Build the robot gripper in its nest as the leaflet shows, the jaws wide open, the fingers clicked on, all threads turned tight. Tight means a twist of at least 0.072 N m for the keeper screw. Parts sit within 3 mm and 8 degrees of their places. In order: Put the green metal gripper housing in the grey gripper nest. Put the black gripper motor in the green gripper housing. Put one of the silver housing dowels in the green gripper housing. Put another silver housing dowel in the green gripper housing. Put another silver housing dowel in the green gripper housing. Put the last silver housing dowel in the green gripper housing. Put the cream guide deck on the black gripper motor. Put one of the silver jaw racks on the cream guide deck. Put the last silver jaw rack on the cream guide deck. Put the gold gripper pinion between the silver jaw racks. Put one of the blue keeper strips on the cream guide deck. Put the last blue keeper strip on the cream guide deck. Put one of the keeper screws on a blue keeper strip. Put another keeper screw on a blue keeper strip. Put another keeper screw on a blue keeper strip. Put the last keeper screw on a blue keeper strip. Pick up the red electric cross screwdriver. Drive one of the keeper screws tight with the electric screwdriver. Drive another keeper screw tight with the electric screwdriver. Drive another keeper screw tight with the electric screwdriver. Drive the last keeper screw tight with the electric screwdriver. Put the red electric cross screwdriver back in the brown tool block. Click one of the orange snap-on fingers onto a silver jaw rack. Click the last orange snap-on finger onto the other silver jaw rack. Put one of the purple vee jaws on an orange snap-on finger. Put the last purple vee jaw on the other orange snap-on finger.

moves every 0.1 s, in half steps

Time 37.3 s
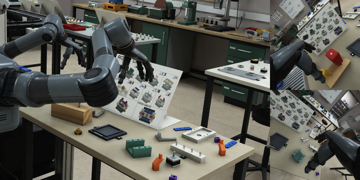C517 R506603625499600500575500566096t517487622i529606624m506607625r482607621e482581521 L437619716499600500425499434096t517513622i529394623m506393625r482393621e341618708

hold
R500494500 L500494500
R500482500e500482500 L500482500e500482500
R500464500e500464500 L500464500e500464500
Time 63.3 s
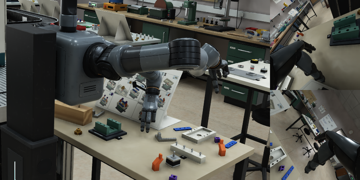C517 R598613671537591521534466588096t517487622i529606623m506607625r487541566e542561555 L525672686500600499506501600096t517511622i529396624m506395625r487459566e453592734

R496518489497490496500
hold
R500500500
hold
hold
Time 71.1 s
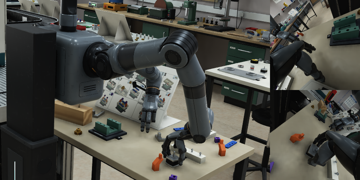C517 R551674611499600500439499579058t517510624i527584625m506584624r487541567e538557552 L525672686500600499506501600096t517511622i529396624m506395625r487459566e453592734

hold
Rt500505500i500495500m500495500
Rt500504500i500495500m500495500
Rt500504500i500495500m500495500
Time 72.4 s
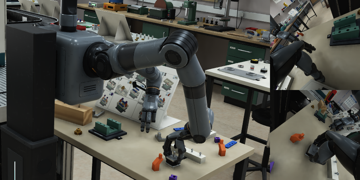C517 R551674611499600500439499579037t517520623i526573625m506573624r487541563e538557552 L525672686500600499506501600096t517511622i529396624m506395625r487459566e453592734

R500486500r500500497
R500482500r500500497
R498484500
Ri499486497r500501497
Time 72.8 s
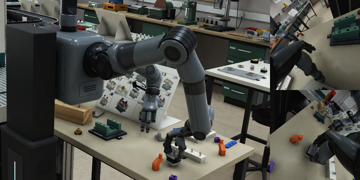C517 R551671611499600500439499579036t517520623i526573625m506573624r487541560e537554553 L525672686500600499506501600096t517511622i529396624m506395625r487459566e453592734

hold
hold
Rt503526493r500501499
hold
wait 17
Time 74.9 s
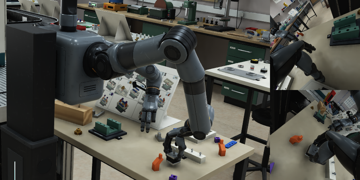C517 R551671611499600500439499579036t517520623i526573625m506573624r486542557e537554553 L525672686500600499506501600096t517511622i529396624m506395625r487459566e453592734

R493492507
R483486517500498500500
R464482535
R446480550500496500500
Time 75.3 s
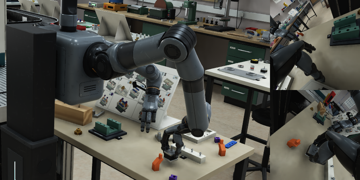C517 R547669615499600500438499579036t517520623i526573625m506573624r486542557e536552554 L525672686500600500506501600096t517511622i529396624m506395625r487459566e453592734

R432478563500496500500
R425478571500496500500
R422480575500494502500t504526493
R422480575500494502500
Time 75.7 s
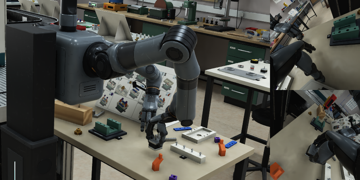C517 R531665630499600500435500576036t517520623i526573625m506573624r486542557e538555554 L525672686500600499506501600096t517511622i529396624m506395625r487459566e453592734

R422480575500496502500
R424482575500496502500e529598491
R426484574
R424482575500496502500
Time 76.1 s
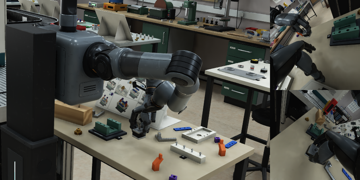C517 R515661645498600500433499574036t518520624i526573625m506573624r486542557e544575553 L525672686500600500507500600096t517511622i529396624m506395625r487459566e453592734

R422482575500496502500
R422482575500496502500
R422484575500496502500
R422486575500496502500
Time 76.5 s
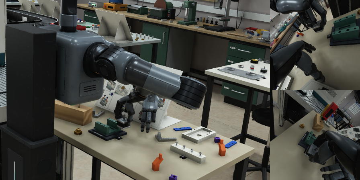C517 R498658661497600499430499571036t518520624i526573625m506573624r486542557e552597567 L525672686500600500506500600096t517511622i529396624m506395625r487459566e453592734

R422488575500496502500
R427494568
R449516546500498500500
R475536521
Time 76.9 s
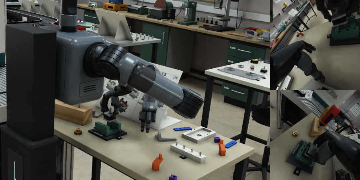C517 R484659675497600499428499570036t518520624i526573625m506573624r486542557e554612589 L525672686500600499506501600096t517511622i529396624m506395625r487459566e453592734

R492540503
R499532496
R502522498
R500514500
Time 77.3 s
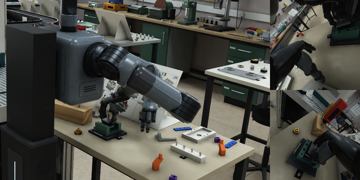C517 R483666676497600499428499570036t518520624i526573625m506573624r486542557e553615589 L525672686500600500506500600096t517511622i529396624m506395625r487459566e453592734

R498506502
hold
hold
hold
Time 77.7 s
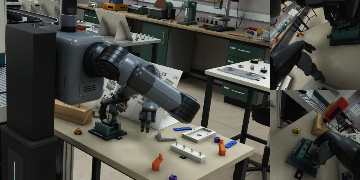C517 R483667676497600499428499570036t518520624i526573625m506573624r486542557e552616589 L525672686500600499506501600096t517511622i529396624m506395625r487459566e453592734

hold
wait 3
R500500498
hold
hold
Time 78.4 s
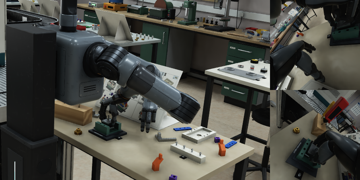C517 R483667676497600499428499570036t518520624i526573625m506573624r486542557e552616589 L525672686500600499506501600096t517511622i529396624m506395625r487459566e453592734

hold
hold
Rt502526493m500488497
R500498500
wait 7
